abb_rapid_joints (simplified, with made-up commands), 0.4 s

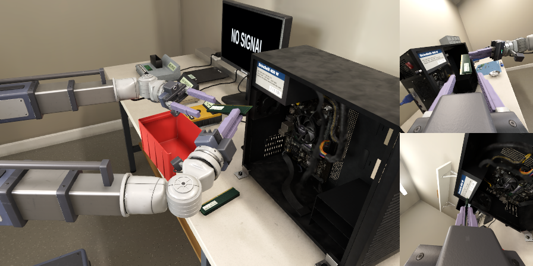R joints 27 71 71 102 -64 -28, 720 -277 293, 79 59 19, 37 -20 -91, 5. L joints -9 79 95 94 -60 -108, 703 -142 260, 36 -93 5, -89 -36 -28, 54. Torso joints 558. Camera 396 -778 622, 36 77 -53, 90 -43 -1
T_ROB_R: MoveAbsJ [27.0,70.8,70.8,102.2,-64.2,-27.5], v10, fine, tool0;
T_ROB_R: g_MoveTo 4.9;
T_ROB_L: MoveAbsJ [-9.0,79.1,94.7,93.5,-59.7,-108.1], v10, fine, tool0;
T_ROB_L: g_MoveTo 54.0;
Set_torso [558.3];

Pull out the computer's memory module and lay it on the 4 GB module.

T_ROB_R: MoveAbsJ [26.9,70.7,70.7,102.2,-64.1,-27.6], v10, fine, tool0;
T_ROB_R: g_MoveTo 0.0;
T_ROB_L: MoveAbsJ [-10.2,82.8,98.3,94.8,-58.8,-108.7], v40, fine, tool0;
